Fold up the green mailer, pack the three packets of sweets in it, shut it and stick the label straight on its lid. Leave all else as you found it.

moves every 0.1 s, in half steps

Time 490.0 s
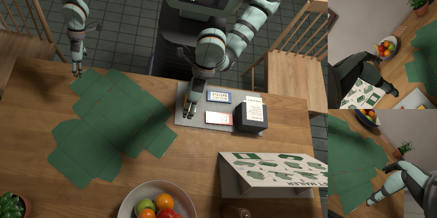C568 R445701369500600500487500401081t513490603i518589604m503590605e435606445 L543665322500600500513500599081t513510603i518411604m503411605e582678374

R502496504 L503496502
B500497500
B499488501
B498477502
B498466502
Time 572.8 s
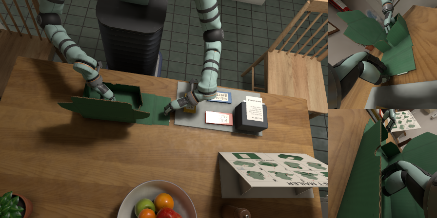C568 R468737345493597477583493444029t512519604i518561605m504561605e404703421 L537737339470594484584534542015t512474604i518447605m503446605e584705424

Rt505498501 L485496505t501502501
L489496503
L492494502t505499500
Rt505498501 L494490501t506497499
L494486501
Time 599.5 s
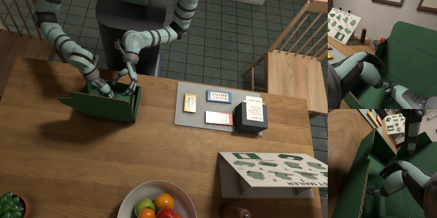C568 R466729349497598479582491443050t521505605i518568606m503568605e400703421 L484706349438545436430504571042t513489605i518434606m503434605e546717438

R480438520502500485500t492492500i500513500m500513500 L516494501520536461500t500497500i500502500m500501500e568482422
R475442517505500482500 L517496496521538459500t501485497i499509498m500505499e559476417
R468444513504500479500 L514498497521536459500t500497500i500502500m500502500e535478433
R463446510504500479500 L508498498523536460500t500499500i500502500m500501500e515480443
R456448506504500479500 L504496498522538462500t500490498i500508498m500505499
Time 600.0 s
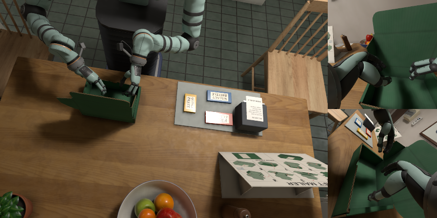C568 R458713352514597482579478443068t513498605i518579606m503580605e390698425 L487707349445578470462509592029t513481604i518440605m503438605e558712419

R447452502504500479500 L504498498520538461500t500501500i500499500m500501500
R440456498504500479500 L504502498521536459500i500498500
R439458495506500480500 L501502498521536459500
R444458491506500480500e475482513 L497502498522536462500e479472447
R453458489504502479500 L497504498522536462500
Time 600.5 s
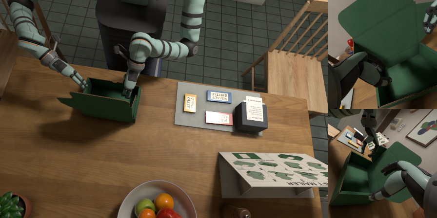C568 R443701351534593486573465441069t513498605i518580606m503580605e379691430 L488709349475597502498498600029t513481604i518440605m503440605e554706405

R467456489504502479500 L499506497520536461500
R482450487503500481500 L497506498519536462500e479466451
R497444482503500481500 L496506500509540470500
R507436478504500479500 L497508501499546478500
R514430478504500479500 L494512501490550489500
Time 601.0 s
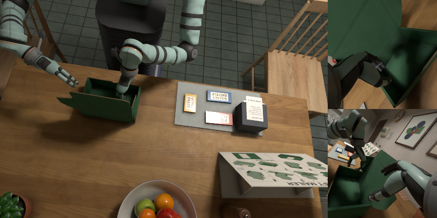C568 R440686345552585490564453440069t513498605i518580606m503580605e377687426 L487712348508599512535486593029t513481604i518440605m503440605e551698395

R518428476503500481500 L492514502485552498500
R518432471503500481500 L488518500484554499500
R516440467504502479500 L485522498484556499500
R512452465504502479500 L483528497485556502500
R508466460503500481500 L483538497483552504500
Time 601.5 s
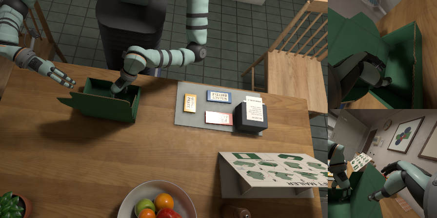C568 R444670336567574493554444437069t513498605i518580606m503580605e380683416 L483719347511599492577497564029t513481604i518440605m503440605e560696393

R503486454501500487500 L483552497481544507500
R498500454502502494500 L485564498484532511500
R499502471 L490568501489518510500
L499566502
L501552503
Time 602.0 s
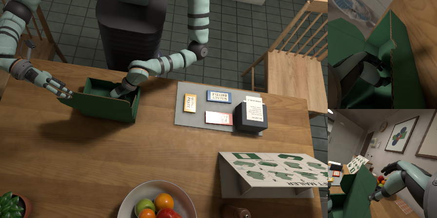C568 R444670328571571493551442437069t513498605i518580606m503580605e385682409 L480737345503598481588506547029t513481604i518440605m503440605e564699399

L501534503
L501520503
R501500498500500500500 Lt502500501
hold
Lt504501502
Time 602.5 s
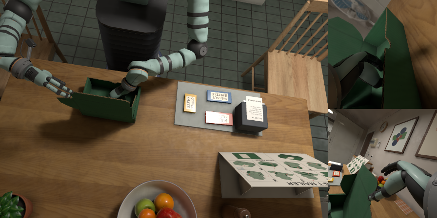C568 R444669329571571493551442437069t513498605i518580606m503580605e385682409 L480737346503598481588506547030t510482603i518440605m503440605e563700399

Lt505501502
hold
R501498498 Lt506501501
Lt506501501
hold
Lt507501501
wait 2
R515512498496496500500 Lt507501501
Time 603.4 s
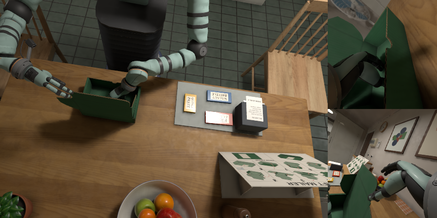C568 R445670329571570493552442437069t513498605i518580606m503580605e385682409 L480737346504598481588506547030t511482604i518440605m503440605e563700399

R537534497490490501500
R544540497485486502500 Lt508500501
R537532497479482503500
R524522499476478504500
R515514498473474505500 Lt508501501
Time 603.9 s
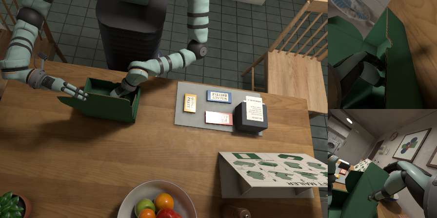C568 R454679328570571492562433459069t513498605i518580606m503580605e394687407 L480737346504598481588506547030t512482604i518440605m503440605e563700399

R509506501468480506500
R505500508462492504500
R502500515455498504500 Lt509501501
R501502517449500506500t499503500i500498500m500498500
R502504515445500508500t498508501i500494501m500497500
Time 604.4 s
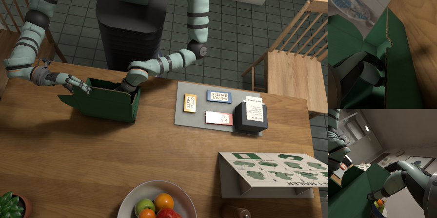C568 R454679331567566467568427493068t517499605i517580605m503579605e398693409 L480737346504598481588506547029t512482604i518440605m503440605e563700399

R502508515444500507500t497513501i500491501m500496500
R503510514444498507500t495511501i501492501e534540529
R503512514444498507500t494505500i502494501m500499500
R501516513446498506500t494500499i502497500m500501500
R503520511448500507500t494497499i502498500m500502500 Lt510502501
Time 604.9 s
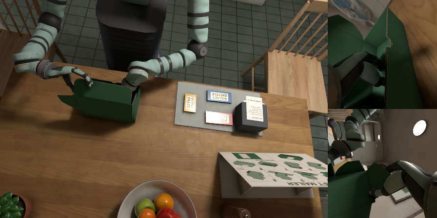C568 R455681334564544437572437529057t517508605i516579605m504576605e406703418 L480737346504598481588506547029t512481604i518440605m503440605e563700399

R503524511454500506500t495495499i502499500
R503528511459498505500m500502500
R502536508466498505500t498494500
R502542504476500504500t498494500i501499501
R501542498483500504500e501506513
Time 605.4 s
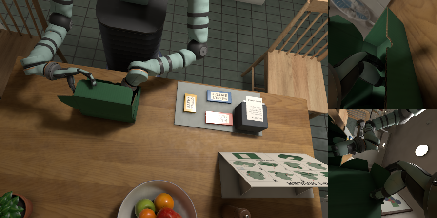C568 R455689337563524426574452547062t513504605i516580605m503579605e413709424 L480737346504598481588506547029t512481604i518440605m503440605e563700399

R500544493489500503500e494500506 Lt510502501
R499532490494500501500t499499499i502495500m500495500 Lt510503501
R500516493
hold
Rm500499500
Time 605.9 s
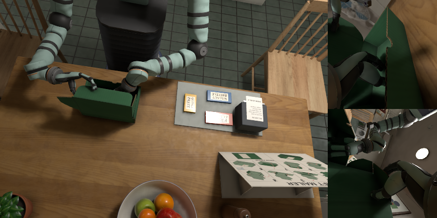C568 R455694336562521425575455549057t512506604i516578605m504574605e413709425 L480737345504598481588506547029t512481605i518440605m503440605e563700399

Lt510503501
hold
R493496515504504500500t500496500i501498500m500501500
R482486540513514499500t500493500i502501500m500505500
R479486548525524497500t500491500i501504500m500508500 Lt510503501
R488492542534534495500t500492500i501504500m500508500
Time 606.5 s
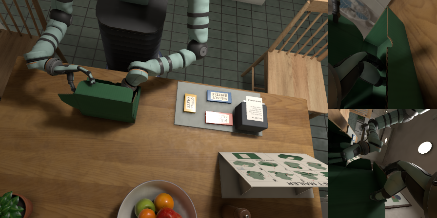C568 R452693343554529421579450536068t512500604i517582605m504578605e411712435 L480737345504598481588506547030t513482605i518440605m503440605e563699399

R494498532536540495500i501503501e496516566 L502520504
R497500524539542494500e491510556
R497498519538540493500i501498501m500501500e504508543
R494498517538540493500i501496501e507506530 Lt510504500
R489502514538542496500i501495501e506504520
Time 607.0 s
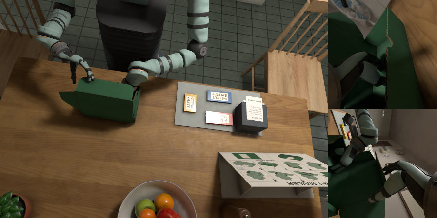C568 R450693349525556421580442484078t512494604i518587605m503583605e412715449 L480737345504598481588506547029t513481605i518440605m503440605e563700399

R485506512536542495500e508504510
R482508510538542493500i500494501e511502502 Lt510505501
R479510511539544494500i500494501e501498491
R479512508538542496500i499493501e502498482
R477516507538542496500i499495501e508498472 Lt509505501
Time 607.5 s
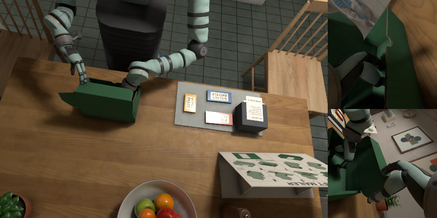C568 R444697353500581441560453436077t512495604i518583605m504586605e413715448 L480737345504598481588506547029t513481604i518440605m503440605e563700399

R478516505539542494500e505496463
R480514502539542494500t500501500i499500500e495490452 Lt509506501
R483510501538542493500t500504500i500499499m500495500e505490451
R483508501534540488500t501510501i500495500m500497500e513492456
R484506499520532475500t500502500i501500500e496494481
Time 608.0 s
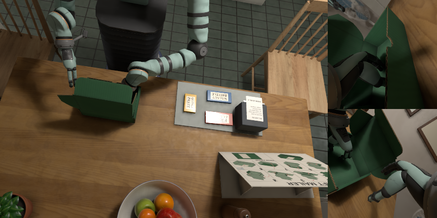C568 R438701355490596475525478406068t512499605i517578605m504581605e414713437 L480737345504598481588506547030t513482604i518440605m503440605e563699399

R481506497504528460500t500508501i500496501m500497500e474500515
R479506496495526452500t500498500i500502500m500499500e482506536 Lt509505502
R480508494494524449500 Lt509506502
R481508493493524448500t500496499
R481508488491524450500e492504542
